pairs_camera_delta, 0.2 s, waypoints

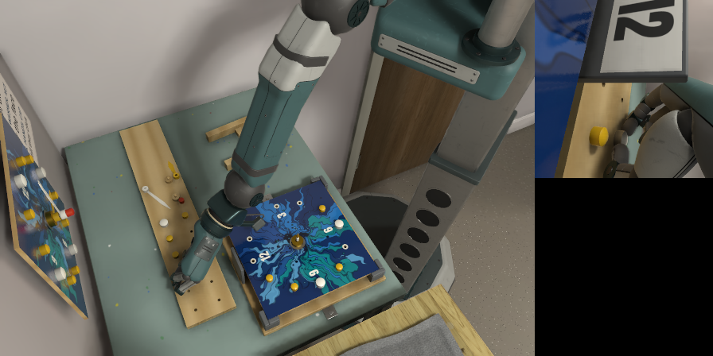R -181 192 891, -61 38 69, -21 76 -61, 4, tips 17 33 106, 18 61 107, 6 44 64. Base. Camera 840, -1 -60 -80

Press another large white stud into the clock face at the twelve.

position x=+2 y=-13 z=-17 rotation rx=+0.1 ry=+0.0 rz=+0.0 grip=-2 thumb thumb_x=+1 thumb_y=+2 thumb_z=-1 index index_x=+0 index_y=-2 index_z=-1 middle middle_x=+0 middle_y=+0 middle_z=+2 | base forward=+0 left=+0 turn_left=+0.0
